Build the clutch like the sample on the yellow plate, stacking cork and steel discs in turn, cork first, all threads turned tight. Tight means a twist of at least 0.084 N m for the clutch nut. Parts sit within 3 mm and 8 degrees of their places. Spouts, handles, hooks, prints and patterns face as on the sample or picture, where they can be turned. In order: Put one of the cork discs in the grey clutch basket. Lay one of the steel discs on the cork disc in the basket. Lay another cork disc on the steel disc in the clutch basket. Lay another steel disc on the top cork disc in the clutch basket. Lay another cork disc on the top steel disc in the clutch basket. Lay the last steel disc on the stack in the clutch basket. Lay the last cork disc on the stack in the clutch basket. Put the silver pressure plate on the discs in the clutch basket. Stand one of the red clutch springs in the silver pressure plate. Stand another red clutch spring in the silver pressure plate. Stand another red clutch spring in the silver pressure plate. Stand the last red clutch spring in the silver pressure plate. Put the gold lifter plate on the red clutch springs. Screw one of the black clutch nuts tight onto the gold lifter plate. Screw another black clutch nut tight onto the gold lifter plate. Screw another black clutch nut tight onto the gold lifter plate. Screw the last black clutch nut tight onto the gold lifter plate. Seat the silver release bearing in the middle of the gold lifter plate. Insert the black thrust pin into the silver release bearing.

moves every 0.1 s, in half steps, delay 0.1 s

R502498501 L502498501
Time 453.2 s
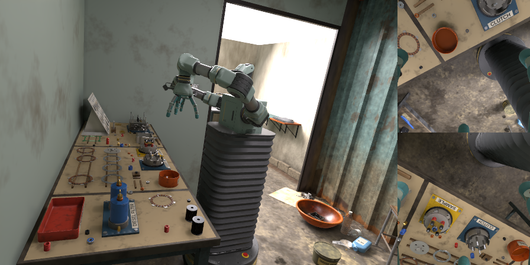C513 R483562644500600500535500406142t500418647i571541647m429541647e463524708 L482548545500600500465500594142t500582647i571459647m429459647e544504516

B501502501
B505508504
R503498499 B511516508
B516525512
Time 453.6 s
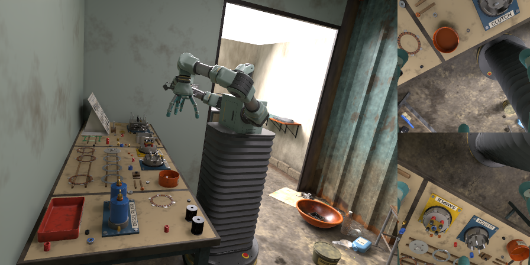C513 R482562641500600499536499407142t500418647i571541647m429541647e462524703 L482547542500600499464501593142t500582647i571459647m429459647e545504512

B521533516
B525541520
B529547524
B532552526
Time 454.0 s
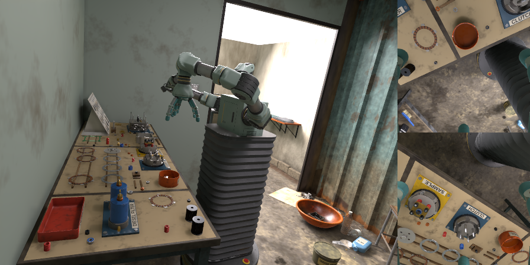C513 R479562620500600500540500408142t500418647i571541647m429541647e457524686 L483548521500600500460500591142t500582647i571459647m429459647e547505498

B535556528
B537560530
B538562531
B538563531
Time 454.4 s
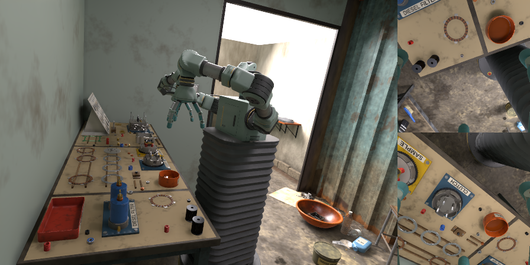C513 R476562581500600500548500412142t500418647i571541647m429541647e447525640 L489548483500600500451500587142t500582647i571459647m429459647e556504463

B538563531
B538562531
B536558530
B534554527
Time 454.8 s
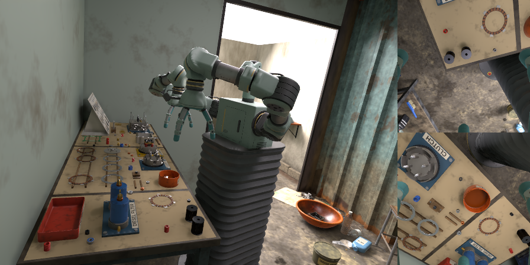C513 R476562542500600500556500417142t500418647i571541647m429541647e443524600 L499548445500600500444500583142t500582647i571459647m429459647e566504432

B531549525
B527544522
B523537519
B518529514
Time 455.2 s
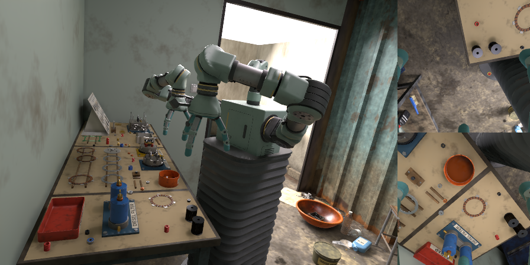C513 R479562514500600500561500421142t500418647i571541647m429541647e441524570 L507548419500600500439500579142t500582647i571459647m429459647e576504411

B513521510
B508513506
hold
hold
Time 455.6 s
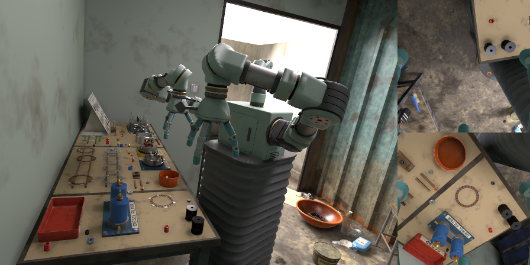C513 R480562505500600500563500422142t500418647i571541647m429541647e441525560 L511548411500600500437500578142t500582647i571459647m429459647e579504403

hold
hold
hold
hold
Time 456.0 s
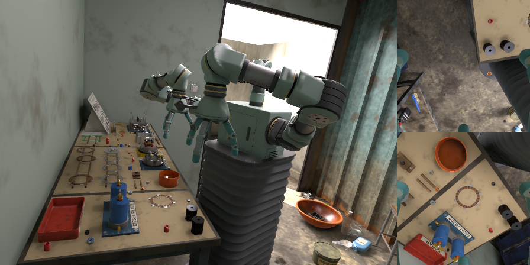C513 R480562506500600500563500422142t500418647i571541647m429541647e441524560 L510548412500600500437500578142t500582647i571459647m429459647e579504404

hold
hold
hold
R502504501500498500500t500502500i499499500m501499500
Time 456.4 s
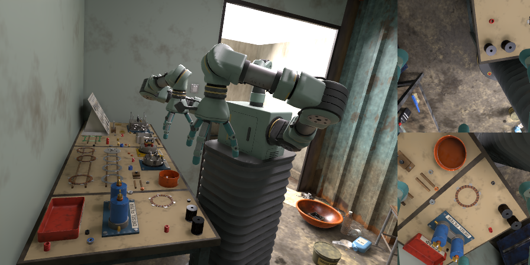C513 R480562506500600500563500422142t500418647i571541647m429541647e442524560 L510548411500600500437500578142t500582647i571459647m429459647e579504403

R499514497500494500500t500510500i492495500m508495500
R499530490500488500500t500512500i490494500m510494500 L502498501
R498548483500480500500t500510500i491495500m509495500
R496570475500472500500t500507499i491495499m509495499
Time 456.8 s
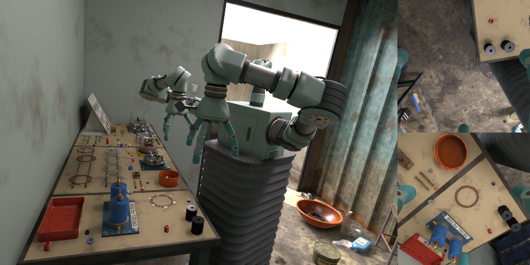C513 R480566505500600500566500425124t500430647i561535647m439535647e441527559 L510548412500600500437500578142t500582647i571459647m429459647e579504404

R495586469498464499500t500506500i492496500m508496500
R493602464498460499500t500505500i497498500m503498500
R492608461498456499500t500501500i499499500m501499500
R491614460498454499500t500502501i490494500m510494500
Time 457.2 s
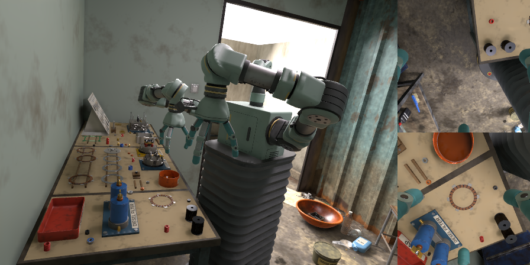C513 R478581499501600500580499440111t500436647i555531647m445531647e440536556 L510548412500600500437500578142t500582647i571459647m429459647e579504404

R492614458498454499500t500499500i498499500m502499500
R492616458498454499500t500504500i495497500m505497500
R492614458497454501500t500503500i503502500m497502500
R492612461497454501500t500502500
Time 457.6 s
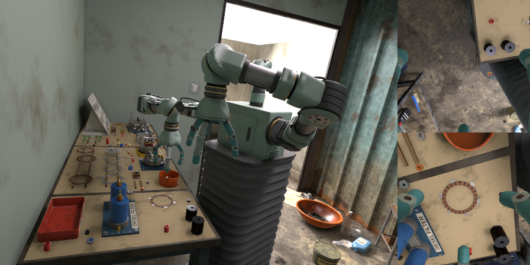C513 R477599492502600500592498462101t500439647i550528647m450528647e440546552 L510548411500600500437500578142t500582647i571459647m429459647e579504404

R491606463497458501500
R493594468499462502500
R494578474500468500500
R498556480500476500500
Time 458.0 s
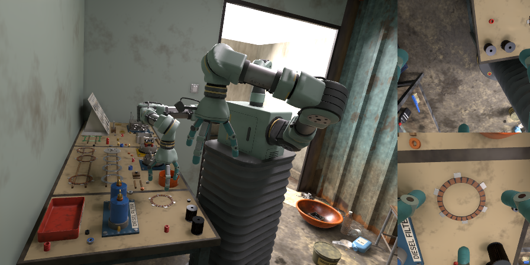C513 R475615487502600500599498483105t500439647i552530647m448530647e441554548 L510548411500600500437500578142t500582647i571459647m429459647e579504404

R498538487498484499500
hold
R501508498
hold
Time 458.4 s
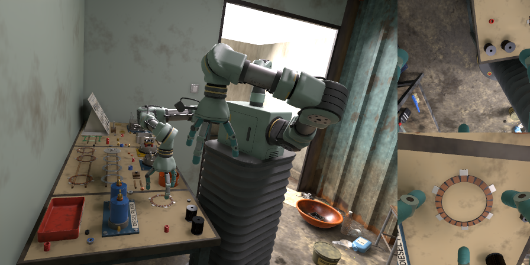C513 R475620485502600500599498490105t500439647i552530647m448530647e442556547 L510548411500600500437500578142t500582647i571459647m429459647e579504404

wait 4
R502494504
hold
hold
hold
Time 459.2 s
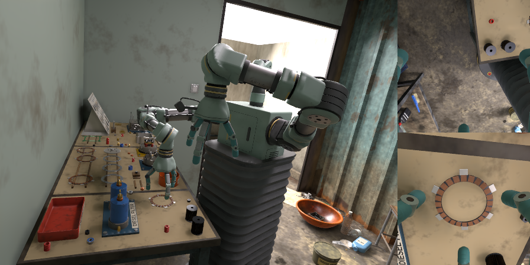C513 R475620485502600500599498490105t500439647i552530647m448530647e442557547 L510548411500600500437500578142t500582647i571459647m429459647e579504404

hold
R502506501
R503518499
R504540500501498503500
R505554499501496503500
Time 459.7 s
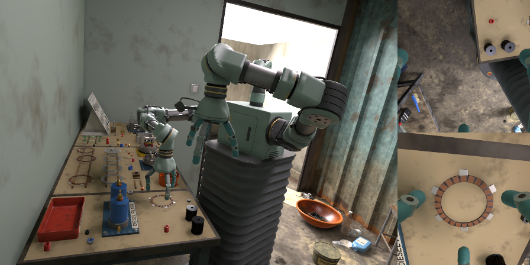C513 R475622485502600500599498490105t500439647i552530647m448530647e442558547 L510548411500600500437500578142t500582647i571459647m429459647e579504404

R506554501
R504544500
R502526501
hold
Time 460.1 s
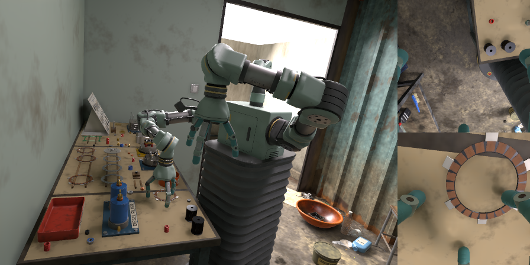C513 R476630484501600500600499491105t500439647i552530647m448530647e443563546 L510548411500600500437500578142t500582647i571459647m429459647e579504404

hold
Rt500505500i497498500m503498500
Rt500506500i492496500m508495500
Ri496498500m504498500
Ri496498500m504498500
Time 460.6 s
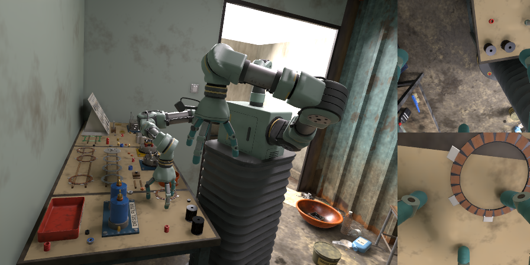C513 R476630484501600500600499491096t500443647i548528647m452528647e443563546 L510548411500600500437500578142t500582647i571459647m429459647e579504404

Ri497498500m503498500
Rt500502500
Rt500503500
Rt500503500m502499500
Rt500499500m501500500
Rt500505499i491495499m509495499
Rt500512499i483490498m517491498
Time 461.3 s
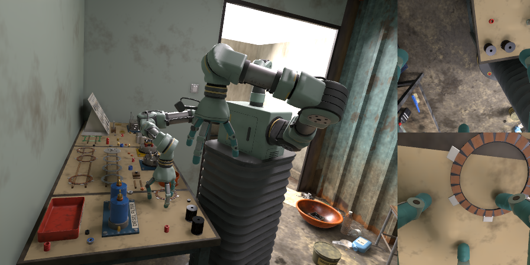C513 R476630484501600500600499491089t500447647i545526647m455526647e443563546 L510548411500600500437500578142t500582647i571459647m429459647e579504404

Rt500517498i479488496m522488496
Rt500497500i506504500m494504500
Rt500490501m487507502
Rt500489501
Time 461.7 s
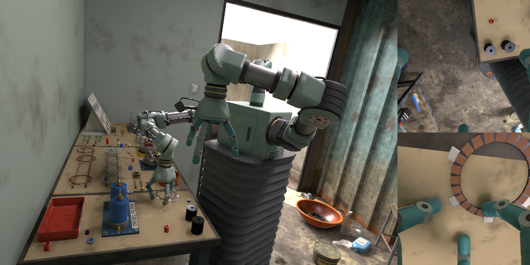C513 R476630484501600500600499491066t500456646i534520646m466520646e443563546 L510548411500600500437500578142t500582647i571459647m429459647e579504404

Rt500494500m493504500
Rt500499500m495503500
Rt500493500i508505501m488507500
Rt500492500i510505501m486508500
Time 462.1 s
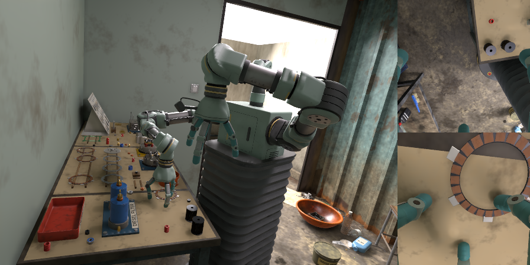C513 R476630484501600500600499491087t500447647i544526646m456525646e443563546 L510548411500600500437500578142t500582647i571459647m429459647e579504404

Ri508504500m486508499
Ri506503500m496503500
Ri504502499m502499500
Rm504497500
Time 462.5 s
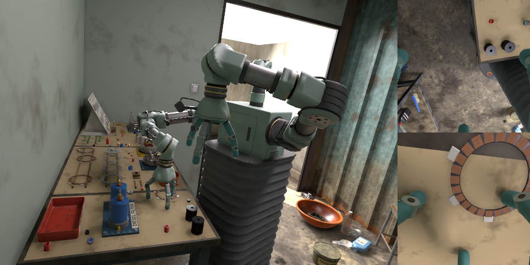C513 R476630484501600500600499491109t500440647i553530647m443533646e443563546 L510548411500600500437500578142t500582647i571459647m429459647e579504404

R501490503i501501500
R501478503i499500500m502499500
R501456503
R501434503i499499500
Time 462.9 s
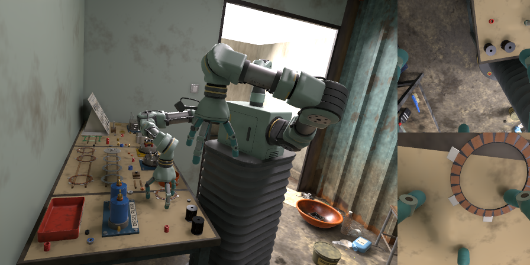C513 R476629484501600500600499491107t500439647i554531646m447531646e443562546 L510548411500600500437500578142t500582647i571459647m429459647e579504404

R504416516i499499500
R508410534500502500500
R513426558499504502500
R516456576
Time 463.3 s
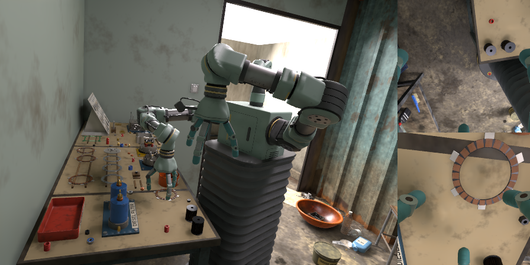C513 R476617487501600500600499491106t500439647i553531646m447531646e441554549 L510548411500600500437500578142t500582647i571459647m429459647e579504404

R516496576499504502500
R513530563500504500500
R509546540
R504546521
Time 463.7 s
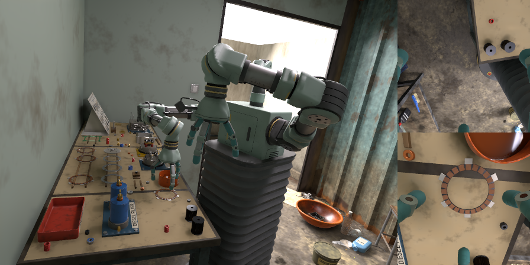C513 R478616498500600499599500489106t500439647i553531646m447531646e440556557 L510548412500600500437500578142t500582647i571459647m429459647e579504404

R504532509
hold
hold
hold
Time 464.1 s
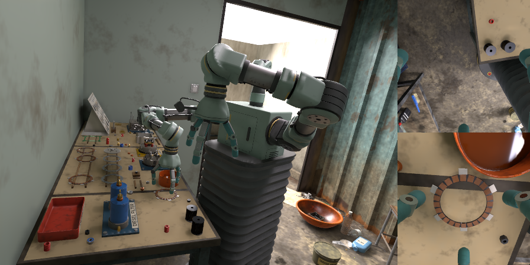C513 R479621499500600500599500488106t500439647i553531646m447531646e440558558 L510548411500600500437500578142t500582647i571459647m429459647e579504404

hold
R502506501
R500516500
R500534500501498498500
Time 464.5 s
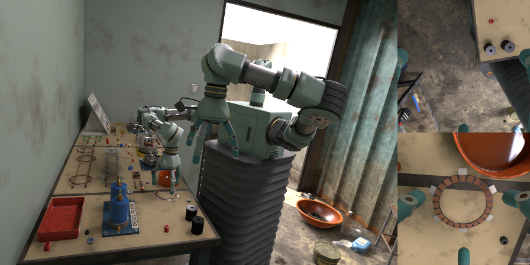C513 R479623499500600500599500488106t500439647i553531646m447531646e440559558 L510548412500600500437500578142t500582647i571459647m429459647e579504404

R499546502
R501546503
R501538503
hold
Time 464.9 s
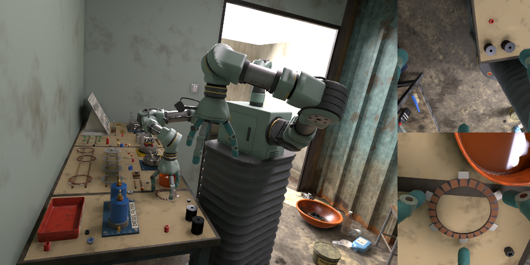C513 R479630499501600500599499489106t500439647i553531646m447531646e441563558 L510548411500600500437500578142t500582647i571459647m429459647e579504404

R502510501
hold
Ri496498500m504497500
Ri495497500m505497500
hold
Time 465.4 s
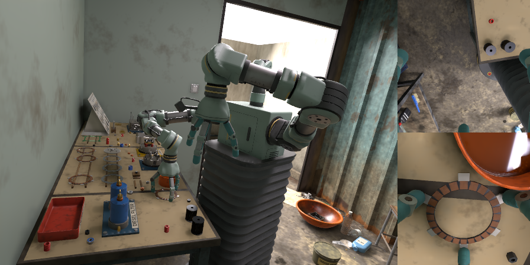C513 R479631499501600500599499489105t500438646i552530646m448530646e441564558 L510548411500600500437500578142t500582647i571459647m429459647e579504403

Ri495497500m505497500
Ri494497501m506497501
hold
Ri494497501m506497501
Rt500501500
hold
Rt500505500
Rt500512501i488493500m512493500
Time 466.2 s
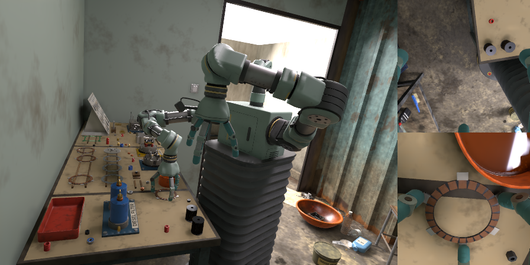C513 R479630499501600500599499489100t500438646i548528646m452528647e441564558 L510548412500600500437500578142t500582647i571459647m429459647e579504404

Rt500519500i480489498m520488498
Rt500519499i477487497m523487497
hold
hold
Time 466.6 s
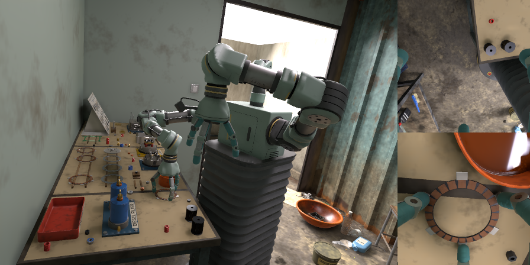C513 R479630499501600500599499489094t500444647i548527647m452527647e441564558 L510548411500600500437500578142t500582647i571459647m429459647e579504404

Rt500515499
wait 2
R500494504
R500482504
R501456503
R502430501
R502408501
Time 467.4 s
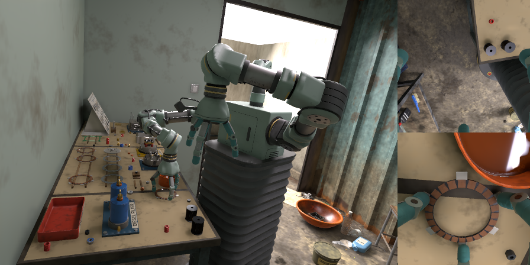C513 R478627499501600500599499489094t500444647i548527647m452527647e441561558 L510548411500600500437500578142t500582647i571459647m429459647e579504404

R501398505
R490392517
R476390534
R456396560500502500500
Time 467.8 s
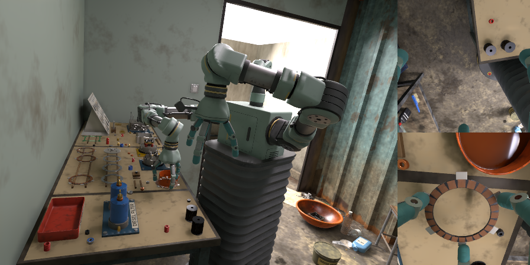C513 R478614500501600500599499489094t500444647i548527647m453527647e440554558 L510548411500600500437500578142t500582647i571459647m429459647e579504404

R442404585
R433418605500504500500
R432430615
R433442625500504500500
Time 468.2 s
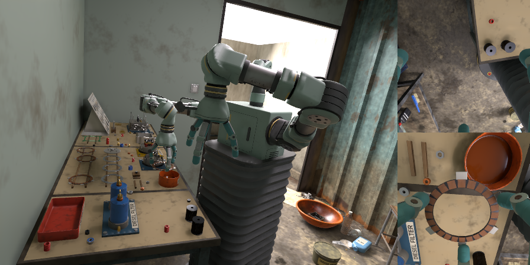C513 R469598512501600500599499488094t500444647i548527647m453527647e440542579 L510548411500600500437500578142t500582647i571459647m429459647e579504404

R435452629500504500500
R441462635
R447470638502504501500
R454478642502504501500
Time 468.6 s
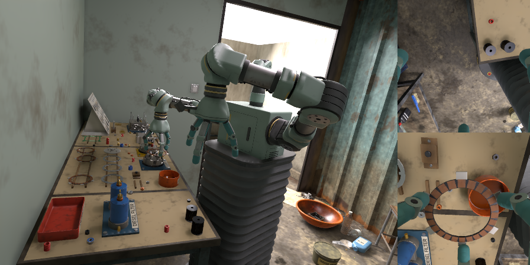C513 R458590532501600499599499486094t500444647i548527647m453527647e447539605 L510548412500600500437500578142t500582647i571459647m429459647e579504404

R460486646502504501500
R468496648502504501500
R474506646502504501500
R483522638502504501500
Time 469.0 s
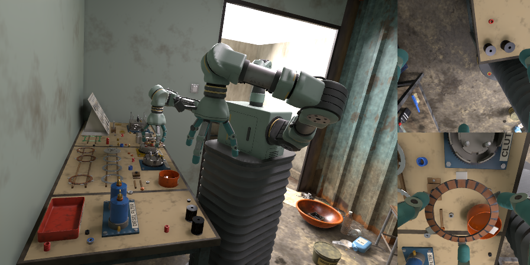C513 R452589552501600499599499484094t500444647i548527647m453527647e457540622 L510548412500600500437500578142t500582647i571459647m429459647e579504404

R489534625502504501500
R494544598
R499550571
R501552542
